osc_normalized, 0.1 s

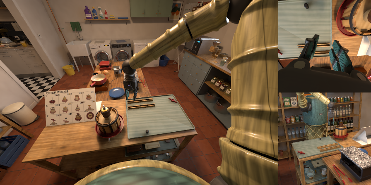R 649 -25 271, 0 0 -100, 34 94 0, 44. Base. Head -8 40. Camera 135 -12 738, 76 -11 -64, -14 -99 0

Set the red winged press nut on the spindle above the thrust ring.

[0.067, -0.146, -0.060, 0.011, -0.003, 0.100, 0.58, 0.000, 0.000, 0.000, 0.000, 0.000]
